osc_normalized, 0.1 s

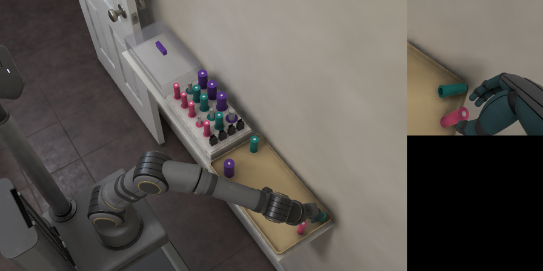R 499 -334 88, 0 0 -100, 96 -28 0, 36, tips 13 15 105, 18 63 105, 3 63 105. Base. Camera 12 -651 1347, 28 48 -83, 83 -56 -4

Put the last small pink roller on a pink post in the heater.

[0.006, 0.004, -0.058, 0.000, 0.000, 0.000, 0.29, -0.001, 0.038, 0.000, 0.000, -0.031, 0.000, 0.000, -0.029, 0.000, 0.000, 0.000, 0.000]
